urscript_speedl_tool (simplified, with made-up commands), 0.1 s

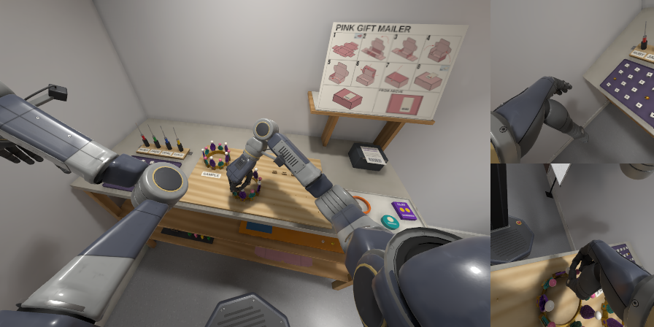R -14 503 366, 3 100 2, -82 3 -56, 0, tips 17 39 105, 20 50 106, 7 43 69, -10 41 62, -22 40 56. L -509 311 313, 0 100 0, 89 0 -45, 96, tips 15 12 123, 21 -106 124, 4 -106 125, -13 -107 122, -28 -104 102. Base. Camera 591, 0 71 70, 100 0 0

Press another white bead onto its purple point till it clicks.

right: speedl(in_tool([0.003, 0.002, 0.039, 0.00, 0.00, 0.00]), a=5)
right: rq_move(255)
right: set_thumb([0.000, 0.000, 0.000])
right: set_index([0.000, 0.000, 0.000])
right: set_middle([0.000, 0.000, 0.000])
right: set_ring([0.000, 0.000, 0.000])
right: set_little([0.000, 0.000, 0.000])
left: speedl(in_tool([0.000, 0.000, 0.000, 0.00, 0.00, 0.00]), a=5)
left: rq_move(0)
left: set_thumb([0.000, 0.000, 0.000])
left: set_index([0.000, 0.000, 0.000])
left: set_middle([0.000, 0.000, 0.000])
left: set_ring([0.000, 0.000, 0.000])
left: set_little([0.000, 0.000, 0.000])
set_base([0.000, 0.000, 0.00])
